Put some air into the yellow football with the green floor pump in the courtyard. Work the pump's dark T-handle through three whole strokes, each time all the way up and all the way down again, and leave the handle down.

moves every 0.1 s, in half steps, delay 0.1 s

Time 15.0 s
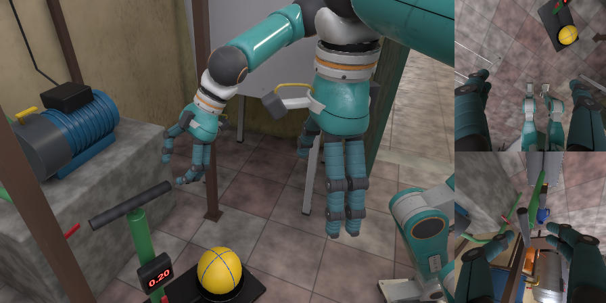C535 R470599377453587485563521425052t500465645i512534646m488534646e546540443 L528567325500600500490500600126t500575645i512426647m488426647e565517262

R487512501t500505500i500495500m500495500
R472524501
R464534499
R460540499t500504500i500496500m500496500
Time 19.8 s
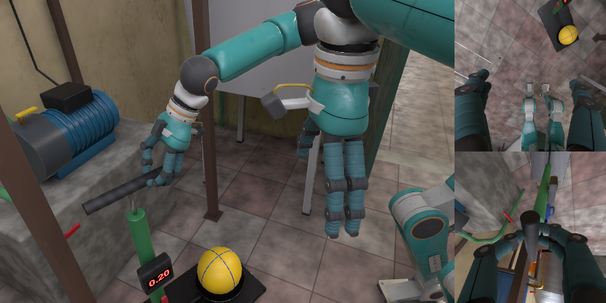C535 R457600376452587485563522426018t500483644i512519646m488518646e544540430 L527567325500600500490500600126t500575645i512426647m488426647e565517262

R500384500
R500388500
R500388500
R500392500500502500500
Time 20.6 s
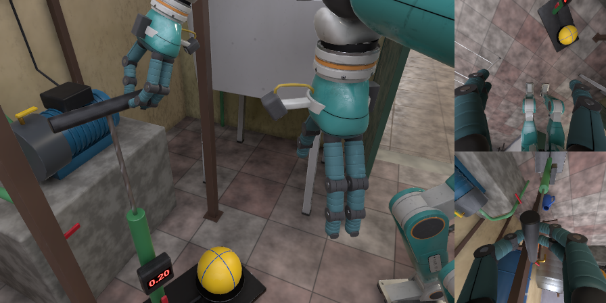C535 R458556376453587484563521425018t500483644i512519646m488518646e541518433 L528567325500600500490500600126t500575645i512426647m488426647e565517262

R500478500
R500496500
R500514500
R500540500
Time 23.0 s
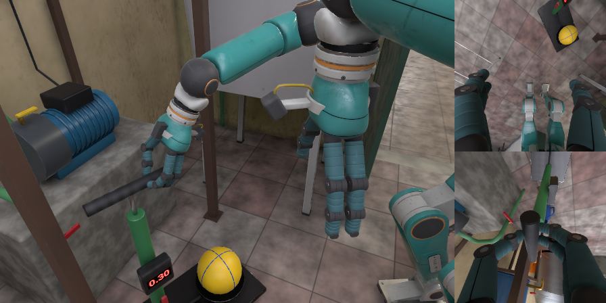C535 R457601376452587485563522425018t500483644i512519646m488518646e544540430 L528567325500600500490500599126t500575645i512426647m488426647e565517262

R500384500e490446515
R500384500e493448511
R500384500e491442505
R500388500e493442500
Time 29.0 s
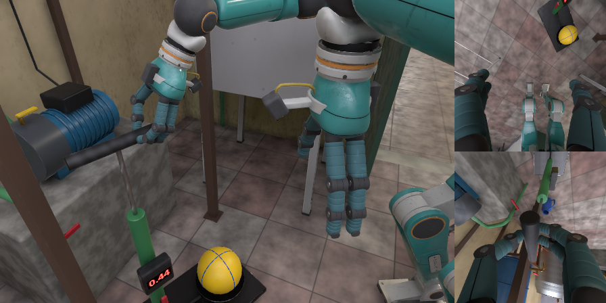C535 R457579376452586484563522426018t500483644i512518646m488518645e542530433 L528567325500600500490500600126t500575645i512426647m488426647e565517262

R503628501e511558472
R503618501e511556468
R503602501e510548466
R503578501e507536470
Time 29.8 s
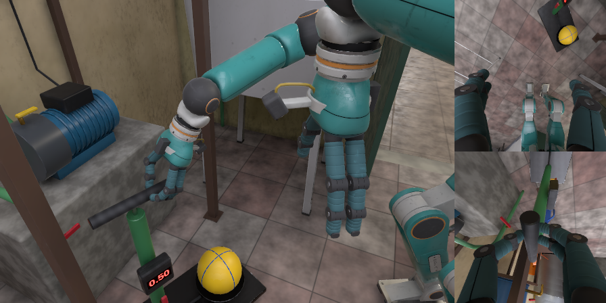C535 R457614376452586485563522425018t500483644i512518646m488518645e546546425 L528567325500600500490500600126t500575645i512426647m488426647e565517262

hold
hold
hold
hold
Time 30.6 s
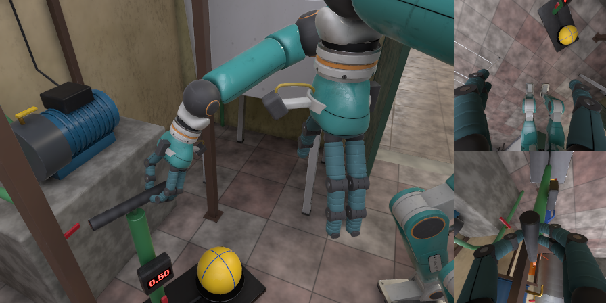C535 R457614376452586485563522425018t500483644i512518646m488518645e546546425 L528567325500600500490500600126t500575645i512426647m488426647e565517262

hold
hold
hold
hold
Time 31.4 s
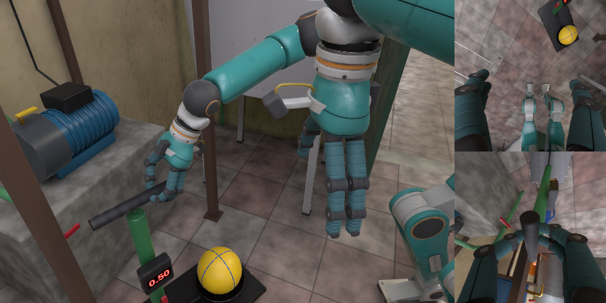C535 R457614376452586485563522425018t500483644i512518646m488518645e546546425 L528567325500600500490500599126t500575645i512426647m488426647e565517262

hold
hold
hold
hold
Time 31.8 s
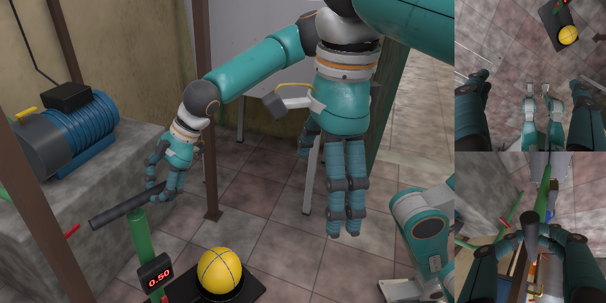C535 R457614376452586485563522425018t500483644i512518646m488518645e546546425 L528567325500600500490500599126t500575645i512426647m488426647e565517262

hold
R503514501t500517493i500485494m500486496
R503510501t500503499i500497499m500497499
R501506502t500499500i500501500m500501500
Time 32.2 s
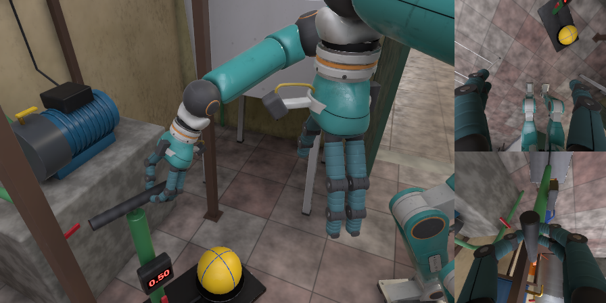C535 R457614376452586485563522425018t500483645i512518646m488518645e546546425 L528567325500600500490500599126t500575645i512426647m488426647e565517262

R503502501t500498500i500502500m500502500
R508492502t500497500i500503500m500503500
R516478504t500493500i500505500m500506500
R527458509t500484500i500515500m500515500
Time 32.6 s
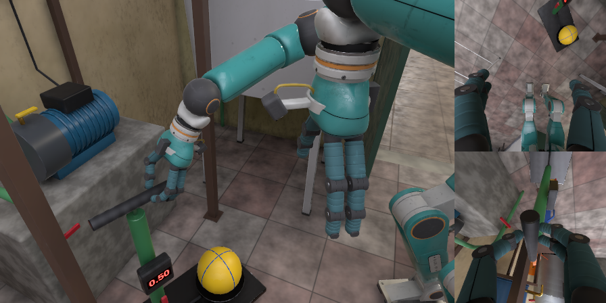C535 R458613376452586485563522425024t500480645i512522646m488521646e546546426 L528567325500600500490500600126t500575645i512426647m488426647e565517262

R538438512t500478501i500521501m500522501
R546422514t500474500i500526500m500526500e500460573
R547414516499500498500t500476500i500524500m500524500
R538432512
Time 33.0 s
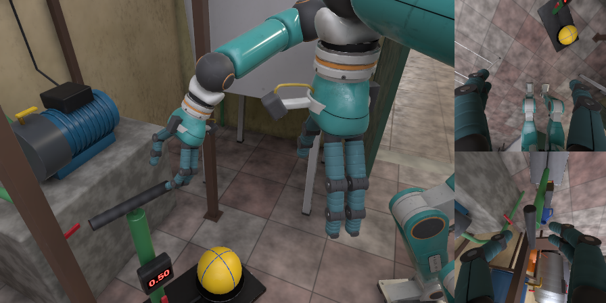C535 R465599378452586485563522425068t500457646i512542647m488542647e545540440 L528567325500600500490500600126t500575645i512426647m488426647e565517262

R526454508m500508500
R514480503t500497500
hold
R500500500t500499500
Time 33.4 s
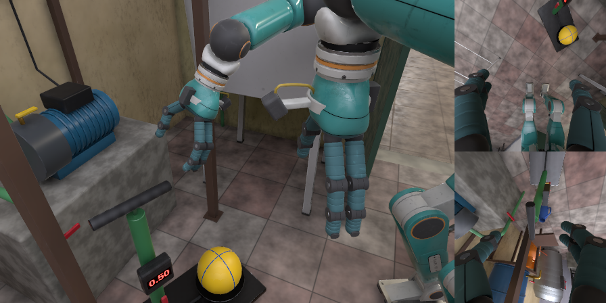C535 R472589381452587485563522425099t500442646i512558647m488558647e546535447 L528567325500600500490500599126t500575645i512426647m488426647e565517262

hold
hold
hold
hold
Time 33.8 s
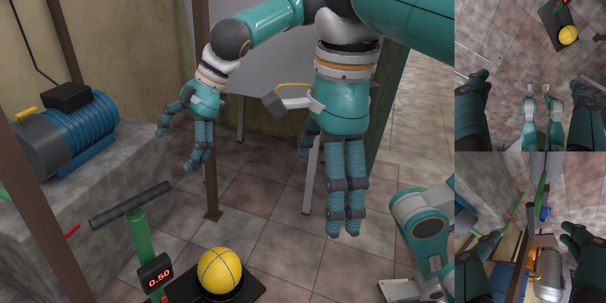C535 R472588381452587485563522425099t500441646i512558647m488558647e546535447 L528567325500600500490500600126t500575645i512426647m488426647e565517262

hold
hold
hold
hold
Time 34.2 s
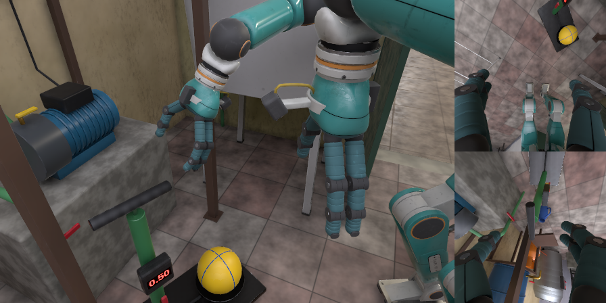C535 R472588381452587485563522425100t500441646i512558647m488558647e546535447 L528567325500600500490500600126t500575645i512426647m488426647e565517262

hold
hold
hold
hold
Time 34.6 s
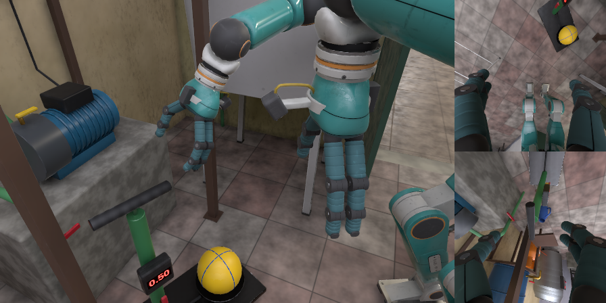C535 R472589381452587485563522425100t500441646i512558647m488558647e546535447 L528567325500600500490500600126t500575645i512426647m488426647e565517262

hold
hold
hold
hold
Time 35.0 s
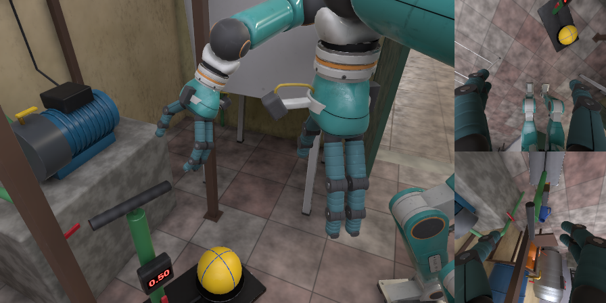C535 R472589381452587485563522425100t500441646i512558647m488558647e546535447 L528567325500600500490500600126t500575645i512426647m488426647e565517262

hold
hold
hold
hold
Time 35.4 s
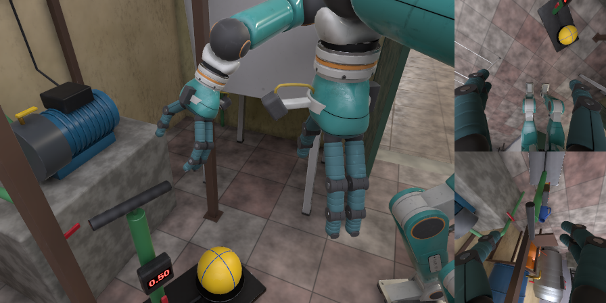C535 R472589381452587485563522425100t500441646i512558647m488558647e546535447 L528567325500600500490500600126t500575645i512426647m488426647e565517262

hold
hold
hold
hold
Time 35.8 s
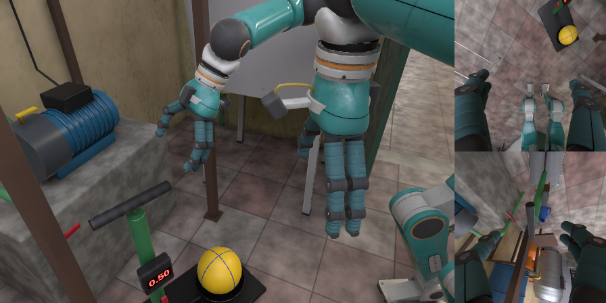C535 R472589381452587485563522425100t500441646i512558647m488558647e546535447 L528567325500600500490500600126t500575645i512426647m488426647e565517262

hold
hold
hold
hold
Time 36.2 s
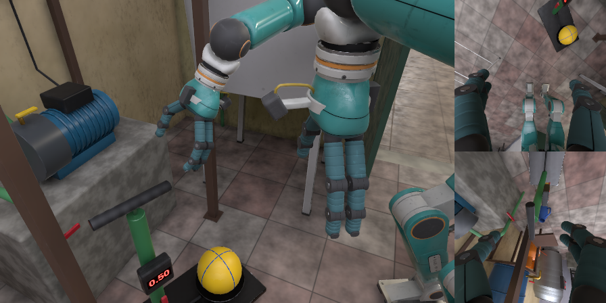C535 R472589381452587485563522425100t500441646i512558647m488558647e546535447 L528567325500600500490500600126t500575645i512426647m488426647e565517262

hold
hold
hold
hold
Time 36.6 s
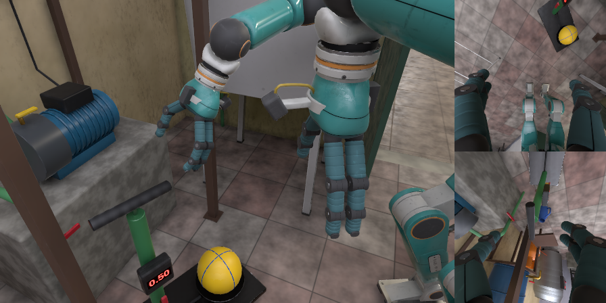C535 R472589381452587485563522425100t500441646i512558647m488558647e546535447 L528567325500600500490500600126t500575645i512426647m488426647e565517262

hold
hold
hold
hold
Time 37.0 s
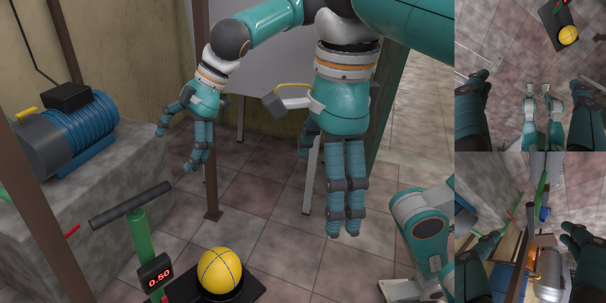C535 R472589381452587485563522425100t500441646i512558647m488558647e546535447 L528567325500600500490500600126t500575645i512426647m488426647e565517262

hold
hold
hold
hold
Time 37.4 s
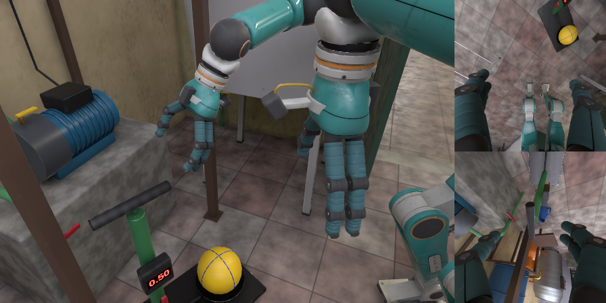C535 R472589381452587485563522425100t500441646i512558647m488558647e546535447 L528567325500600500490500600126t500575645i512426647m488426647e565517262

hold
hold
hold
hold
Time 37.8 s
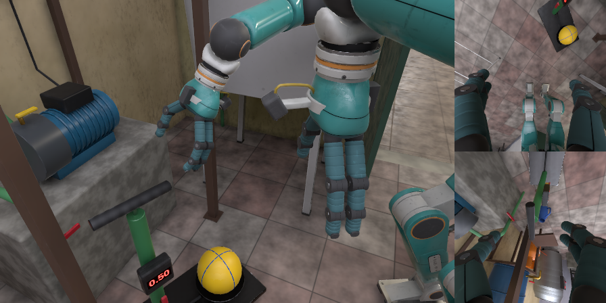C535 R472589381452587485563522425100t500441646i512558647m488558647e546535447 L528567325500600500490500600126t500575645i512426647m488426647e565517262

hold
hold
hold
hold
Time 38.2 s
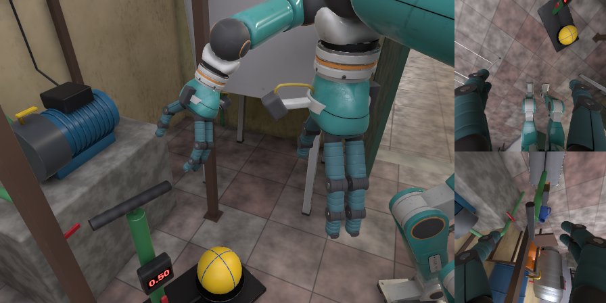C535 R472589381452587485563522425100t500441646i512558647m488558647e546535447 L528567325500600500490500600126t500575645i512426647m488426647e565517262

hold
hold
hold
hold
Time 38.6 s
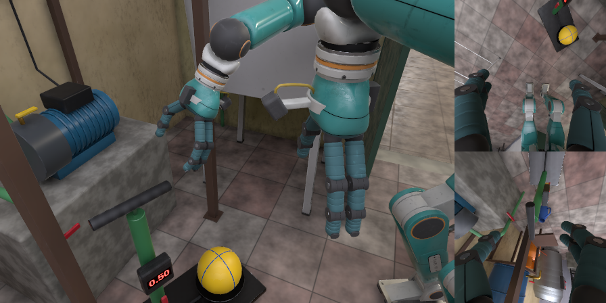C535 R472589381452587485563522425100t500441646i512558647m488558647e546535447 L528567325500600500490500600126t500575645i512426647m488426647e565517262

hold
hold
hold
hold
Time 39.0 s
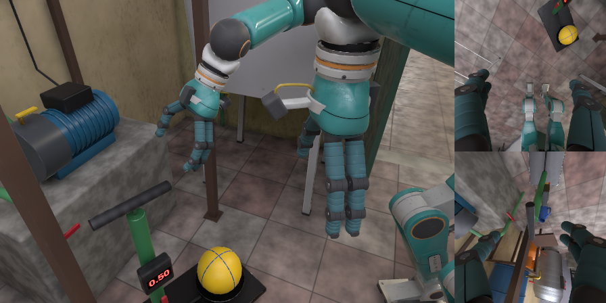C535 R472589381452587485563522425100t500441646i512558647m488558647e546535447 L528567325500600500490500600126t500575645i512426647m488426647e565517262

hold
hold
hold
hold
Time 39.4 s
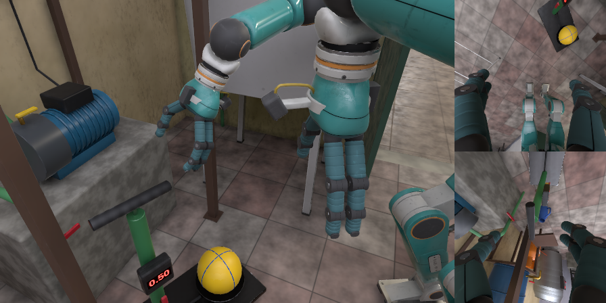C535 R472589381452587485563522425100t500441646i512558647m488558647e546535447 L528567325500600500490500600126t500575645i512426647m488426647e565517262

hold
hold
hold
hold
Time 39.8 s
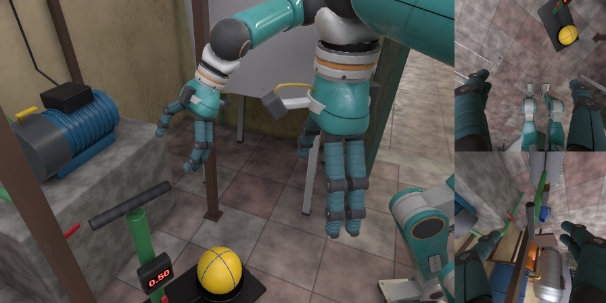C535 R472589381452587485563522425100t500441646i512558647m488558647e546535447 L528567325500600500490500600126t500575645i512426647m488426647e565517262

hold
hold
hold
hold
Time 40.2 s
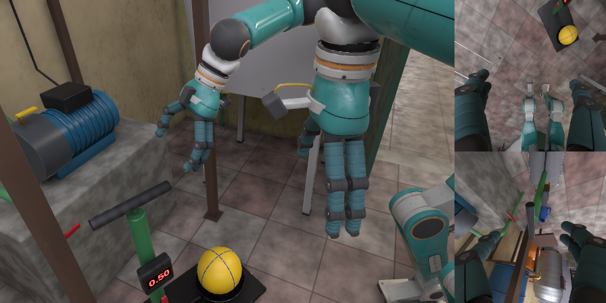C535 R472589381452587485563522425100t500441646i512558647m488558647e546535447 L528567325500600500490500600126t500575645i512426647m488426647e565517262

hold
hold
hold
hold
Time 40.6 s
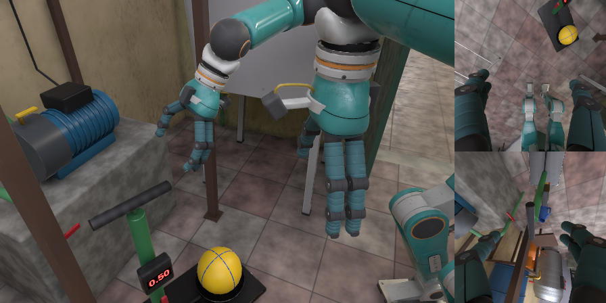C535 R472589381452587485563522425100t500441646i512558647m488558647e546535447 L528567325500600500490500600126t500575645i512426647m488426647e565517262

hold
hold
hold
hold
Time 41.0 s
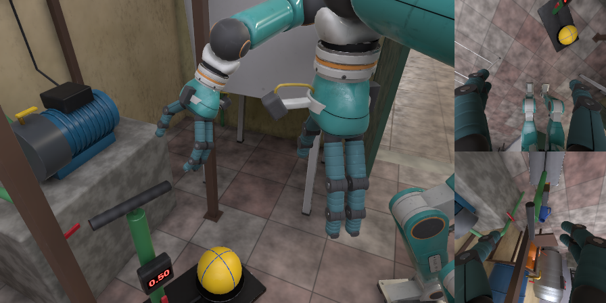C535 R472589381452587485563522425100t500441646i512558647m488558647e546535447 L528567325500600500490500600126t500575645i512426647m488426647e565517262

done
